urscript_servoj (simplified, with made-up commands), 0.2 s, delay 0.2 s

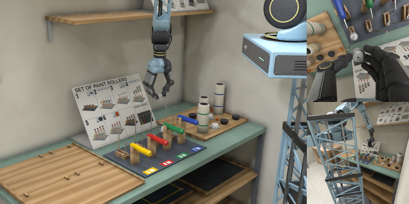R joints 32 56 -20 108 45 24 -109, 473 -460 226, 1 -1 -100, 92 39 0, 32, tips 0 -28 176, 30 23 178, 0 27 178, -30 23 178. Torso joints 888. Base. Camera 508 1262 750, 0 -95 -32, -100 0 1
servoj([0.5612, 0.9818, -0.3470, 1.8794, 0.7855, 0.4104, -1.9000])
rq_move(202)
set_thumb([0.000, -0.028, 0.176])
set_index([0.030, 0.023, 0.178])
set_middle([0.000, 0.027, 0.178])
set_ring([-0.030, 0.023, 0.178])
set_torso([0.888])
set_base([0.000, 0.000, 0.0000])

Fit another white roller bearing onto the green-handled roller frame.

servoj([0.4167, 0.9224, -0.3806, 1.9461, 0.7994, 0.4276, -1.7868])
rq_move(227)
set_thumb([0.000, -0.025, 0.175])
set_middle([0.000, 0.023, 0.177])
set_torso([0.887])
set_base([0.000, 0.000, -0.0001])
